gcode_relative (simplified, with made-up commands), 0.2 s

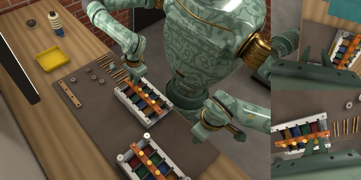R 402 -71 921, 0 1 -100, -2 -100 -1, 17. L 404 282 955, 0 0 -100, 100 0 0, 36. Base. Camera 738 325 1597, -37 -43 -82, -76 65 1

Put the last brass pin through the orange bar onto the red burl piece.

T1 G91 G1 X-0.5 Y0.2 Z-8.4 A0.0 B0.0 C0.0 S12.0
